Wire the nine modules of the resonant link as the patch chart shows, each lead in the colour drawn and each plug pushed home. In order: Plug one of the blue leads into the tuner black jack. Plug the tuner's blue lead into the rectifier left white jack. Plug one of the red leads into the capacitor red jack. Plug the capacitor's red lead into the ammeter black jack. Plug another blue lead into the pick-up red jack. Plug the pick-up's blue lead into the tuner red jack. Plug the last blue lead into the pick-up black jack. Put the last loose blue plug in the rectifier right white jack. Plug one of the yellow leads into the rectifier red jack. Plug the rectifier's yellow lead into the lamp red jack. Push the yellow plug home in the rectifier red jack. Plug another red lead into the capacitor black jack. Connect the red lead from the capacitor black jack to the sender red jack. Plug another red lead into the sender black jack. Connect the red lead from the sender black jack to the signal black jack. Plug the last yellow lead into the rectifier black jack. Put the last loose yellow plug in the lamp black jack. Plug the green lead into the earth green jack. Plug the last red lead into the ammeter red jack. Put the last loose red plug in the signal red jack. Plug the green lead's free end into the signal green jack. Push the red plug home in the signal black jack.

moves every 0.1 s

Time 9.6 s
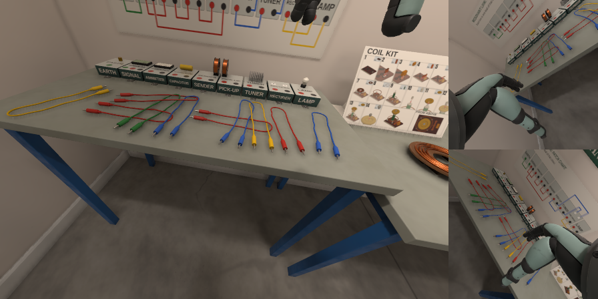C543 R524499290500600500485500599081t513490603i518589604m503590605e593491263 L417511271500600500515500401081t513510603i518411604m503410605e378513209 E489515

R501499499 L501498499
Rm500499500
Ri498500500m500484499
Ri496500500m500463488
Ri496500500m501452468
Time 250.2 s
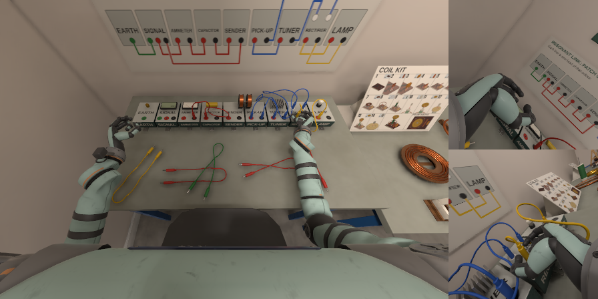C559 R588628373474521594596500527012t515521590i515556591m505536561e572622253 L430595334566500575575500434012t515477590i514443591m505463562e410616216 E500555

R500498498
R501498496m500500501
hold
hold
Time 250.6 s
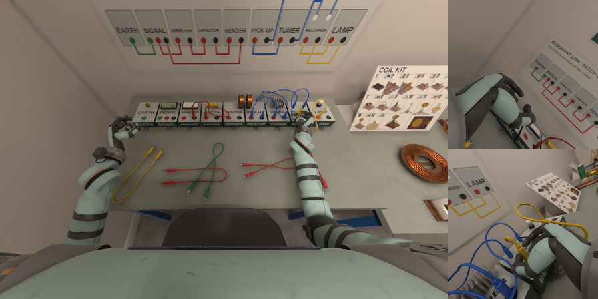C559 R588628372474521594596500527010t515523591i515555591m505536562e572622252 L430595334566500575575500434012t515477590i514443591m505463562e410616216 E500555

Rt500502500i500497500
Rt500504500i500495500
hold
Rt500503500i501495500
Rt500502500i501495500
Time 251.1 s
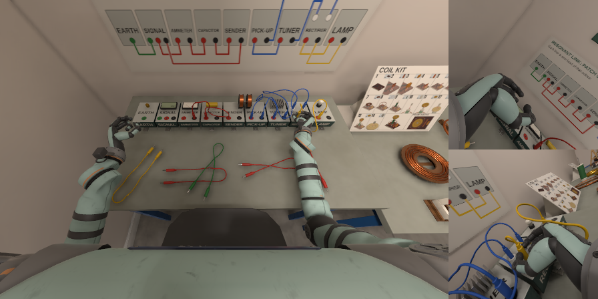C559 R588628372474521594596500527004t515527591i515551592m505536562e572622252 L430595334566500575575500434012t515477590i514443591m505463562e410616216 E500555

Rt500502500i501495500
Rt500501498i500497498
Rt501510493i502490493m500500498
Rt502518488i503484487m500500497
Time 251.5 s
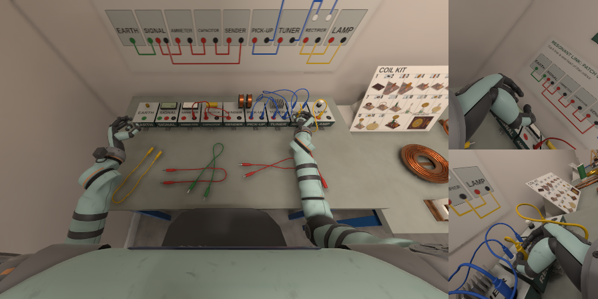C559 R588628372474521594596500527001t515528590i516547591m505536562e572622252 L430595334566500575575500434012t515477590i514443591m505463562e410616216 E500555

Rt503520488i504483487
Rt503521488i503481487m500500497
Rm500500497
Rt503521487i504481486
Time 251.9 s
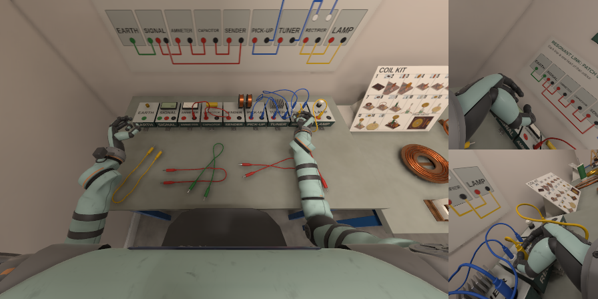C559 R588628373474520594596500527000t514529590i516547592m505536558e572622252 L430595334566500575575500434012t515477590i514443591m505463562e410616216 E500555

Rm500500497
hold
hold
R500501499i504481485m500501498
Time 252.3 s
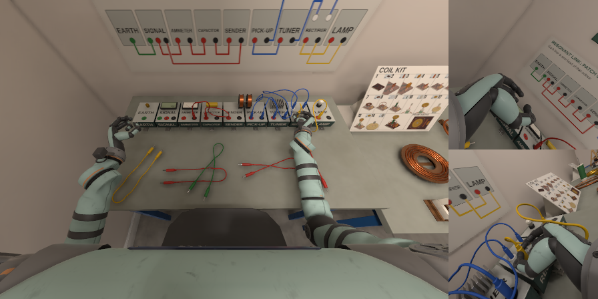C559 R588628373474520594596500527000t514529591i516547592m505536555e572622252 L430595334566500575575500434012t515477590i514443591m505463562e410616216 E500555

R500503499
R501505499
R501507500
R501509500
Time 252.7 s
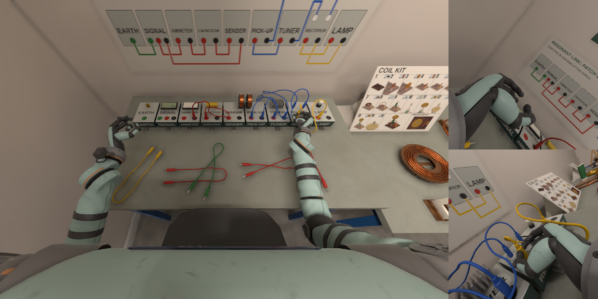C559 R588629373473520594596500527000t516529590i516547592m505537553e571622253 L430595334566500575575500434012t515477590i514443591m505463562e410616216 E500555

R501511500
R500511501
R500508501
hold
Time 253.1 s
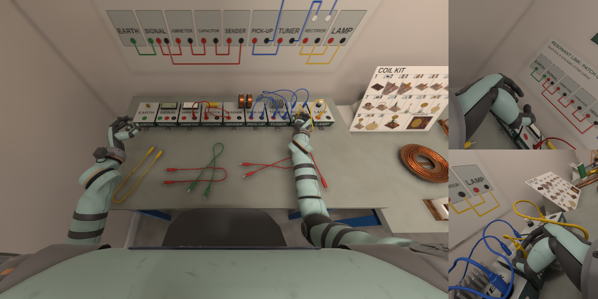C559 R588631374473520594596499527000t517529590i516547592m505537553e570622254 L430595334566500575575501434012t515477590i514443591m505463562e410616217 E500555

hold
R501503500
R501500500t500516491i503484489
R500499500t500506497i501494497
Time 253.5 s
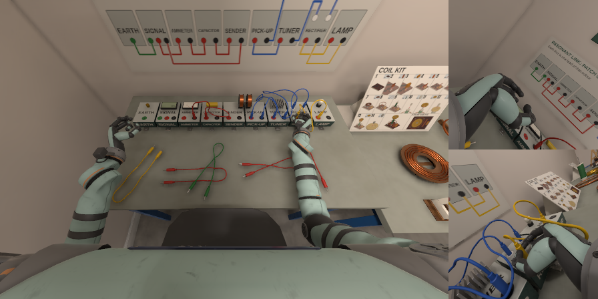C559 R588631373474521594596500527000t517529590i516547592m505537553e571622253 L430595334566500575575500434012t515477590i514443591m505463562e410616216 E500555

Rt500499500i500501500
R500500500
Rt500498500i500502500
Rt500498500i500502500
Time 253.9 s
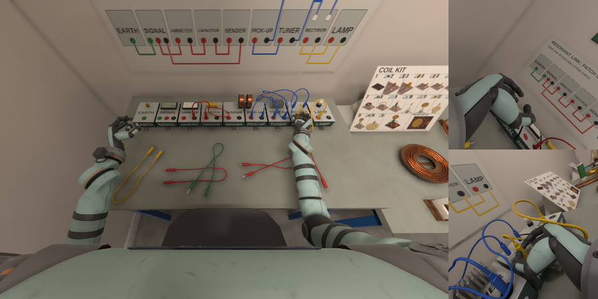C559 R588631373474521594596500527003t518527590i516549592m505537553e570622253 L430595334566500575575500434012t515477590i514443591m505463562e410616216 E500555

Rt499494501i499507500m500500501
Rt498492500i499509499m500499505
Rt497494500i498506499m500500505
Rt498499500i499502500m500500505
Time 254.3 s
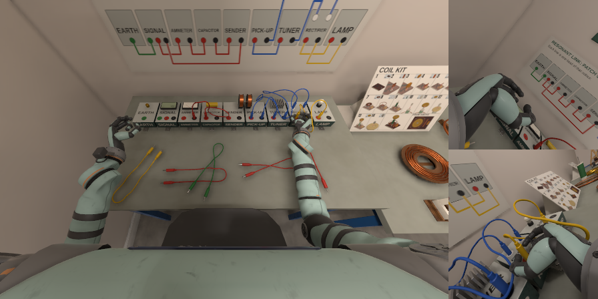C559 R588631373474521594596500527014t516520590i515557591m505537557e570622252 L430595334566500575575500434012t515477590i514443591m505463562e410616216 E500555

R501498498t499502500m500500505
R501497495
R502496491
R504493485
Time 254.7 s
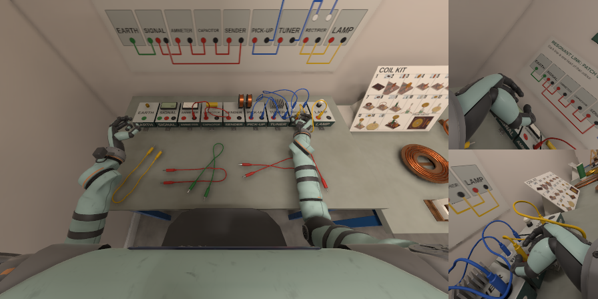C559 R588630371474520594596500527012t515522590i514556592m505537562e571622250 L430595334566500575575500434012t515477590i514443591m505463562e410616215 E500555

R505491478e512502479
R501486474
R495482473
R489478472
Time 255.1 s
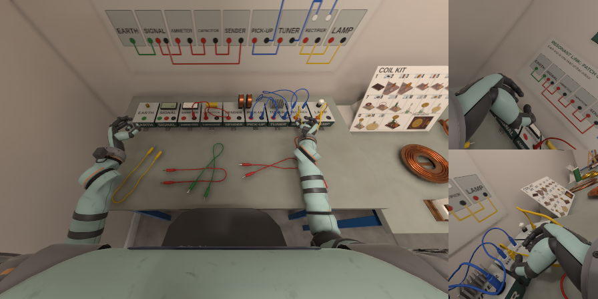C559 R588625361474521594596500527012t515522590i514556592m505537562e574623240 L430595334566500575575501434012t515477590i514443591m505463562e410616216 E500555

R485474472
R484471473e502501478
R485470474e510499482
R490465476e510498487
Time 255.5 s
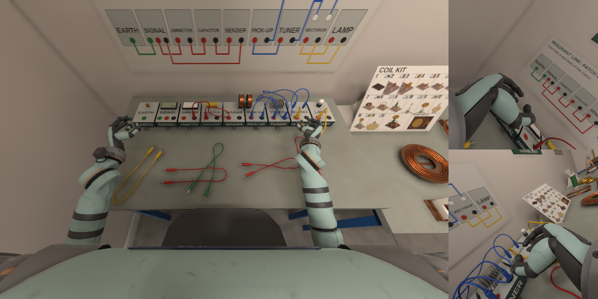C559 R582615350474521594596500527012t515522590i514556592m505537562e576624231 L430595334566500575575500434012t515477590i514443591m505463562e410616216 E500555

R494460479e507498493
R497458482e505498499
R499460485e504499504
R500468490e503500506
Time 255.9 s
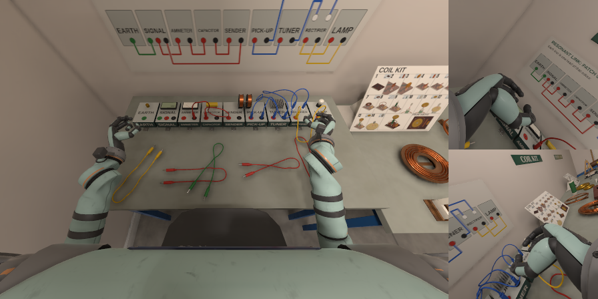C559 R579596341474521594596500527012t515522590i514556592m505537562e578623229 L430595334566500575575501434012t515477590i514443591m505463562e410616216 E500555

R500479494
R501489497
hold
hold
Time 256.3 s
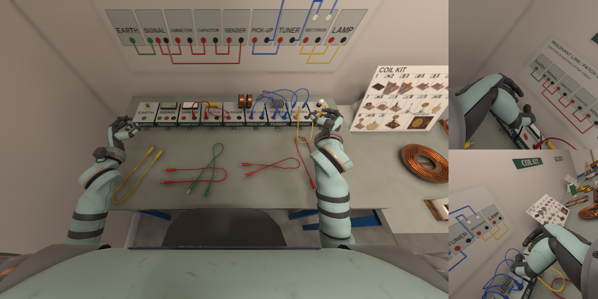C559 R579591339473521594596500527012t515522590i514556592m505537562e578623231 L430595334566500575575500434012t515477590i514443591m505463562e410616216 E500555

R500499499
hold
hold
R499500501498498497500
R496503504493493490500e514496505
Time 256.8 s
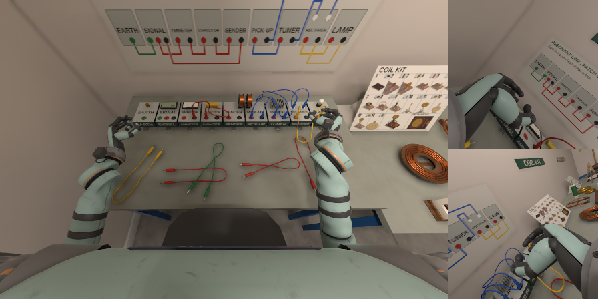C559 R579591339473522594596499528012t515522590i514556592m505537562e579623231 L430595334566500575575500434012t515477590i514443591m505463562e410616216 E500555

R493508507487487480500e525493510
R491512509482481470500e537487514
R492515508479475462500e546481518
R496516504477471457500e550474520
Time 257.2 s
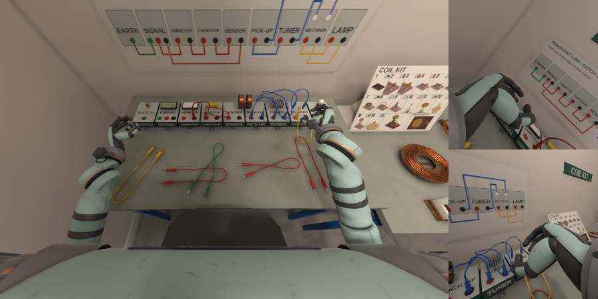C559 R575599343468564570572468562012t515522590i514556592m505537562e594618236 L430595334566500575575500434012t515477590i514443591m505463562e410616216 E500555

R501515500476469454500e550468521
R507510496478468455500e546464520
R511506493481470461500e539465517
R512502492485476469500e530470513
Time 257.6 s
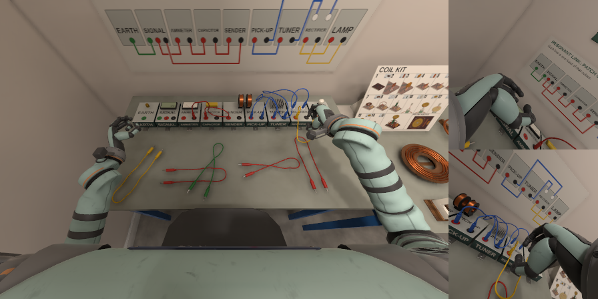C559 R579605340496593536513465593012t515522590i514556592m505537562e613603244 L430595334566500575575500434012t515477590i514443591m505463562e410616216 E500555

R510500493489483479500e519477509
R505498496494491489500e509487505
R501498498
hold
